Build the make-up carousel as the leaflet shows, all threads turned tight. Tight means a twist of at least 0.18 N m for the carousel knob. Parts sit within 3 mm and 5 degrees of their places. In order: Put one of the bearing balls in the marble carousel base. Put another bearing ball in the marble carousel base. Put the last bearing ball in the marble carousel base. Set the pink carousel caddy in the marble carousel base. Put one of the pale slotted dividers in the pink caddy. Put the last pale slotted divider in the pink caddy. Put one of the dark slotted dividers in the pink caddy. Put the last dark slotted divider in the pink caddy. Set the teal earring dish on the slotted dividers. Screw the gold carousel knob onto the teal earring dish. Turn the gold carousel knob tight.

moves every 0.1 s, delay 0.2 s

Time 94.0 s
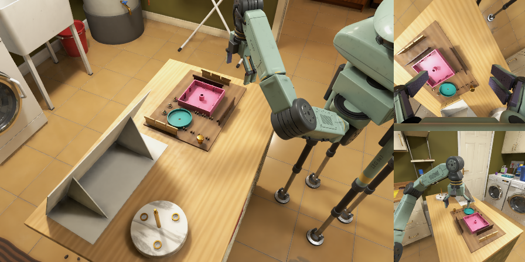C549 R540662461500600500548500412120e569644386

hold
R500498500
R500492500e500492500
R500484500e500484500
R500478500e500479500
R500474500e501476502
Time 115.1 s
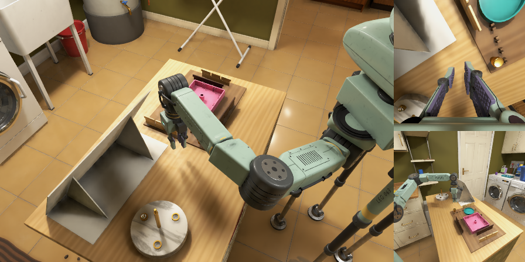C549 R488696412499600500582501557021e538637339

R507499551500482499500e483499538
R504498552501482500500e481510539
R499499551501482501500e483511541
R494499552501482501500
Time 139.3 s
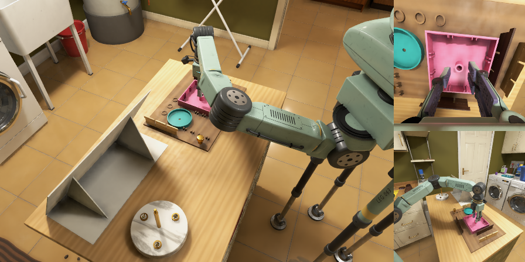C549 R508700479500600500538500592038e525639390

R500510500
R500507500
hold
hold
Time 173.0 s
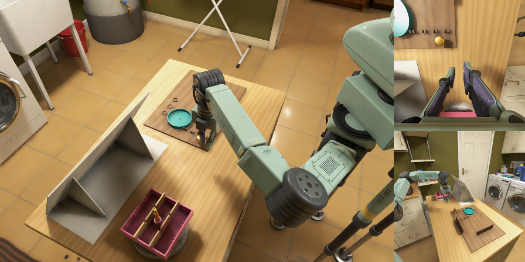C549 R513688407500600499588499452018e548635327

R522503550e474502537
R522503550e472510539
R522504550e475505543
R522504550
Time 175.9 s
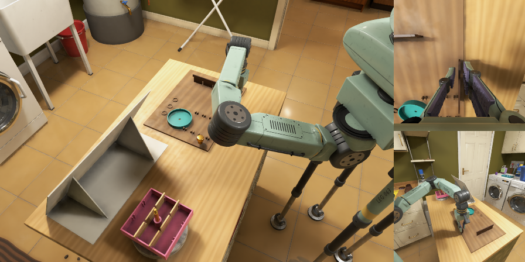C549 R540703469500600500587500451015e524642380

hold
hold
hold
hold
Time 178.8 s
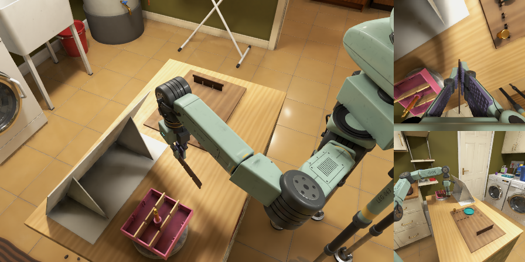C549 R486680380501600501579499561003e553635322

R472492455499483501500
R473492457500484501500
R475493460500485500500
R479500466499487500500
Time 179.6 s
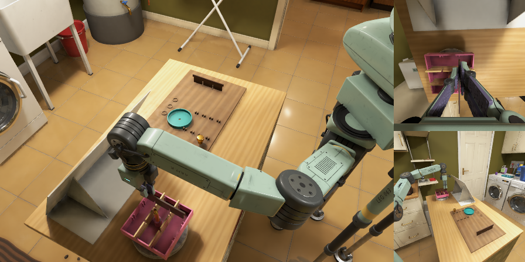C549 R467679349500600501549499587003e551636322

hold
hold
R500500501
hold
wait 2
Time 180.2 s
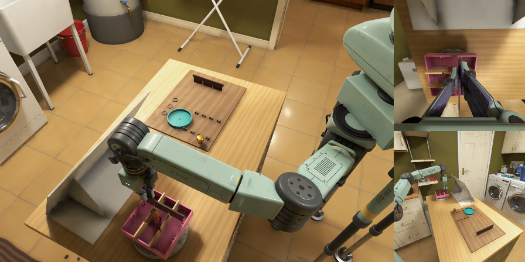C549 R467681349500600500549500587003e552637322

R500503501
R500506501
R500508501
R500508500
R500511500
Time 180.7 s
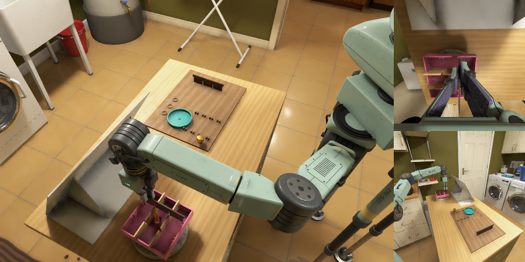C549 R467683349500600500549500587003e552638321

R500514500
R500516500
R500516500
R500512500
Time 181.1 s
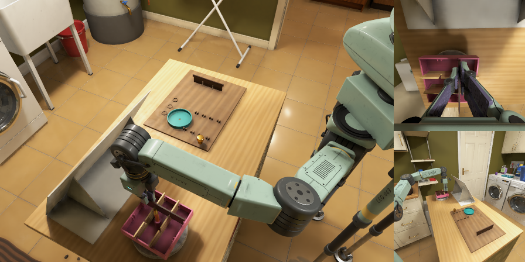C549 R467689349500600500549500587003e552641320

R500508500
hold
R500501500
hold
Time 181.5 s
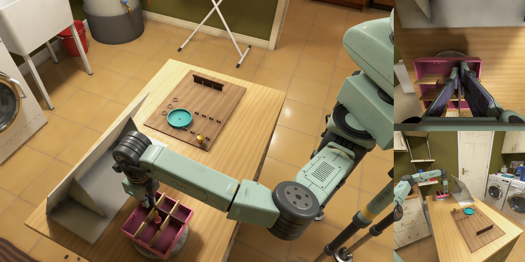C549 R467692349500600500549500587003e552642320

hold
R500500500500500500510
R500500500500500500507
hold
hold
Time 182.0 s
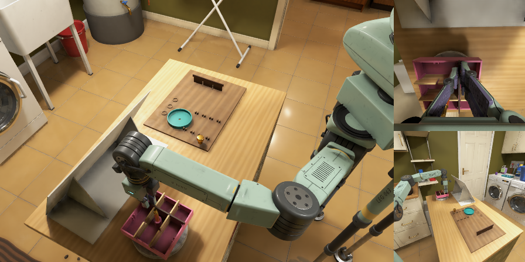C549 R467693349500600500549500587012e552642319

hold
hold
R500492500
R501484502
R505480512
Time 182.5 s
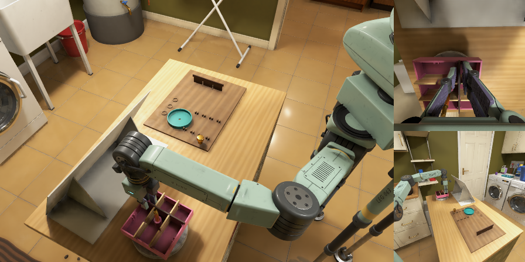C549 R467691349500600500549500587013e552642320

R510481523
R515489535
R519498544500500500505
R521503547
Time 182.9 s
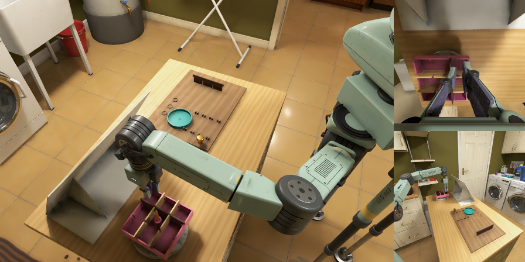C549 R471684359500600500549500587013e552637321

R522504549
R522503550
R521503548500499499500
R521503547
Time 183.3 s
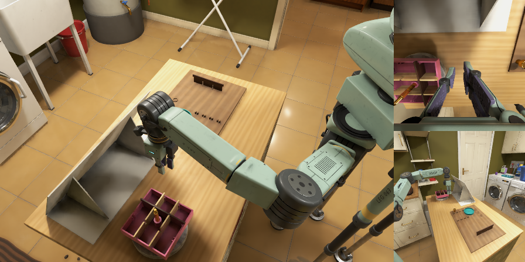C549 R479685378499600500549501587018e551636323

R521503549
R520503549501500500500e486499518
R519503549e484502520
R518503550e478512523
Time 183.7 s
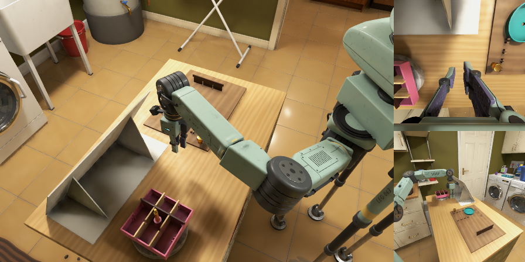C549 R489687401500600499548501588018e545633331

R516503550e477511527
R514503550e480503532
R513503552500499500500
R511503551
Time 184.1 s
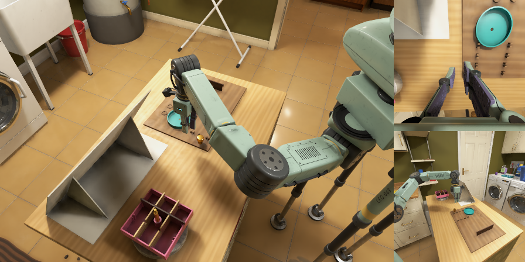C549 R496688424500600500548500588018e536636343

R509503551
R507503551501500500500
R506503553
R504503551
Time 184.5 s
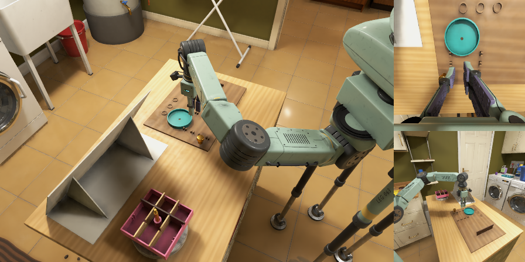C549 R500689447500600499547500588018e529635362

R503503552
R502503552
R502503552
R502503553501499501500
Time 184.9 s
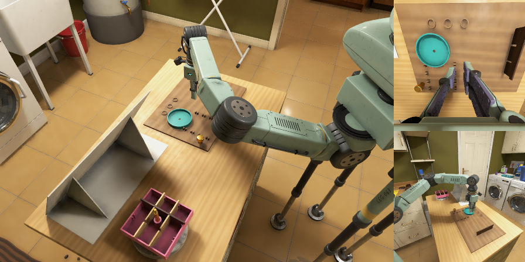C549 R502691470501600499547500588018e526636383

R502503552
R502503551
R502503549
R502504544
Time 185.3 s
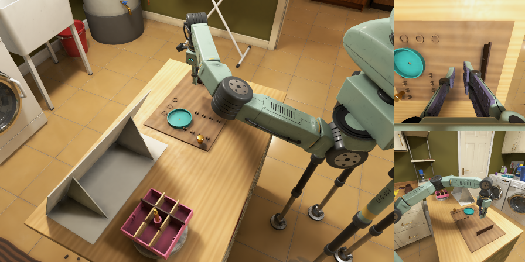C549 R503692490500600500546500589018e527638401

R501505535
R500509520
R499511508
R498508501
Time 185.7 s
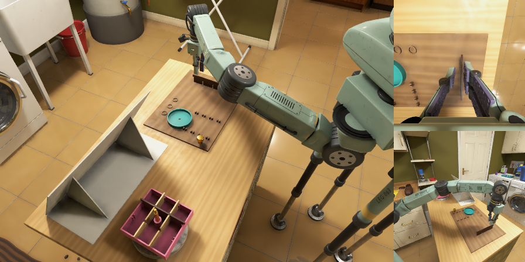C549 R504694508500600500546500589018e533643423

hold
hold
hold
hold
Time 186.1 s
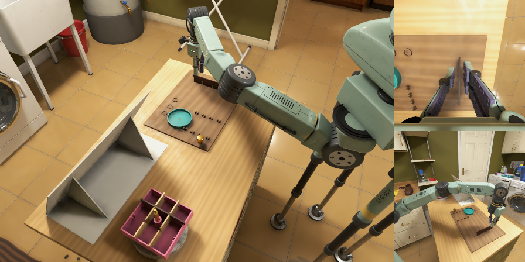C549 R503696508500600500546500589018e533644423

R500506500
R501511500
R500513499
R500510499
R500507500500499500500
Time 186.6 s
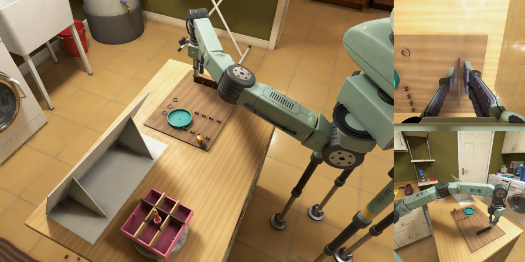C549 R504700508500600500546500589018e532646422

R500506500
hold
R500501500
R500500500500500500482
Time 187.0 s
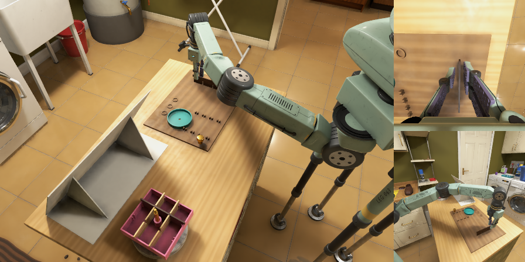C549 R503703508500600500545500589018e532647422

hold
R500500500
hold
hold
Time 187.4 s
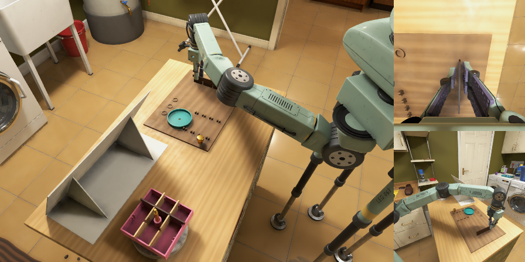C549 R503703508500600500545500589007e532647422

hold
hold
hold
hold
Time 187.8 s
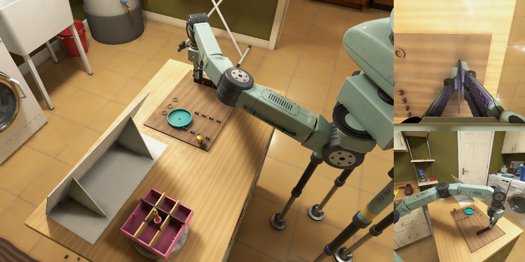C549 R503703508500600500545500589003e532647422

hold
R500494495
R499488487
R497486472
R496487459
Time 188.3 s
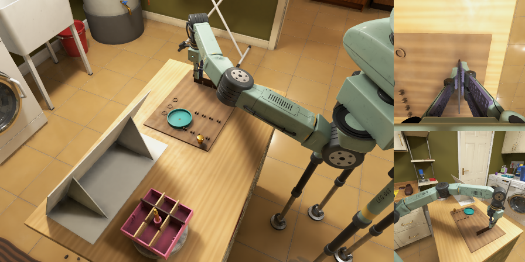C549 R503701506499600500545500589003e531645419

R496488452
R496487448499501499500
R496487448
R496487448
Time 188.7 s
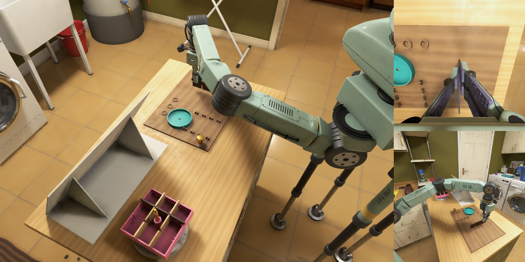C549 R502696491499600501545500589003e527641404

R496488449
R495488448
R495487449
R496487449
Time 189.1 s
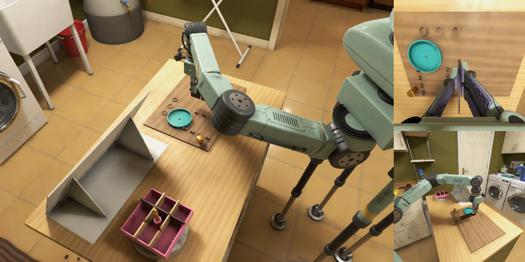C549 R500690466499600500546500589003e527635376

R495487448
R494488449
R492488448e513500460
R491487449
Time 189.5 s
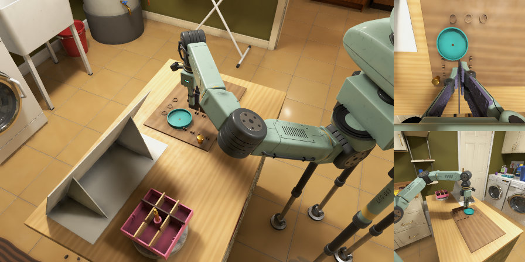C549 R498684443499600500546500589003e532632357

R489487449
R488487450500501500500
R486487450
R485488452
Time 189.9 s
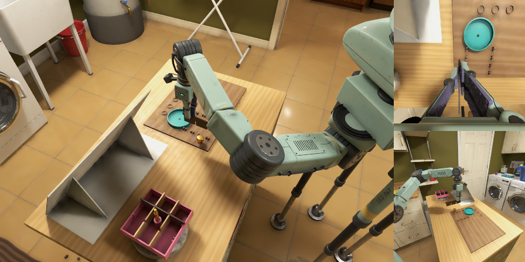C549 R494679421500600500546500589003e539632341

R483488451
R481487451
R480488454
R480488454
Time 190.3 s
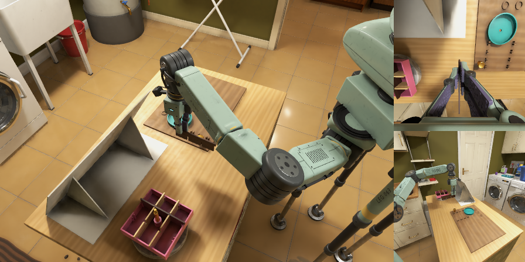C549 R488673399500600501547499588003e546632331

R480488454499500500500
R480488454
R479488453
R478488453
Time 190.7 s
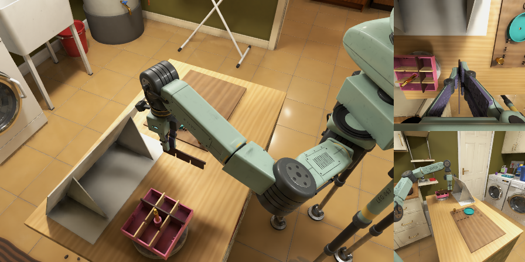C549 R479668379500600501547499588003e549632327

R479488454
R479488454499501501500
R479492455
R479499455
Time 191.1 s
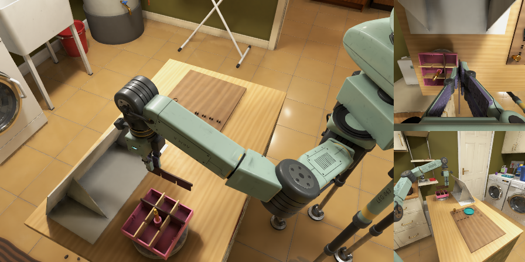C549 R470662358500600501547499588003e549632327

R483517465
R488534476
R493539487
R498535496
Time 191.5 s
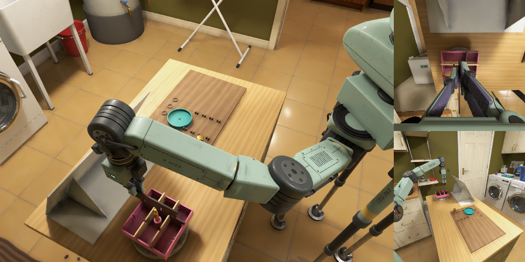C549 R462666340500600500548500588003e547636328

R500524500500500500500
R500516501
R500508501
hold
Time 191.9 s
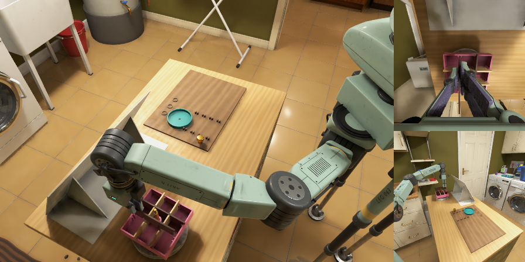C549 R461679338500600500548500588003e548641324

hold
hold
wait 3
R499503500
R499506500500501500500
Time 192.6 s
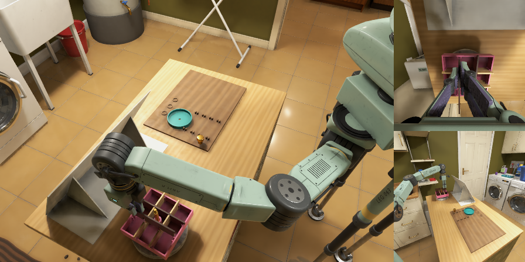C549 R461680338500600500548500588003e548642324

R499508500
R500508500
R500511500
R500514500
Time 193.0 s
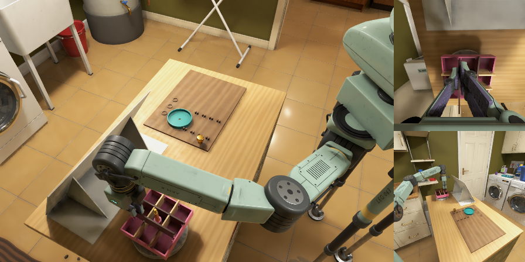C549 R461684339500600500549500587003e548643323

R500516500
R500515500
R500511500
R500508500
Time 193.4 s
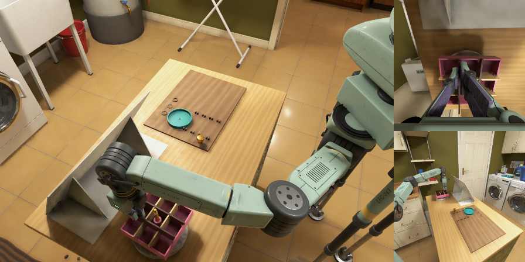C549 R461690338500600500549500587003e548646322

hold
hold
hold
R500500500500500500510
